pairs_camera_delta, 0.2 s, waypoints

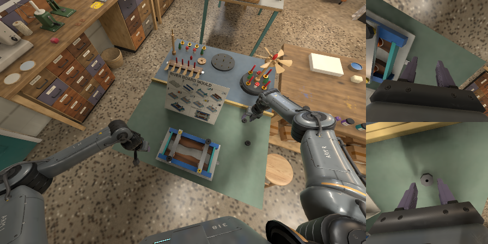R 479 -27 914, 0 39 92, 94 31 -13, 50. L -238 167 748, 0 39 92, -100 -5 3, 46. Base. Head -12 67. Camera 1706, 0 -39 -92

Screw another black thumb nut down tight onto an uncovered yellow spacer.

R: position x=+1 y=+9 z=+21 rotation rx=+0.0 ry=+0.2 rz=+0.5 | L: position x=+0 y=+0 z=+0 | base forward=+0 left=+0 turn_left=+0.0
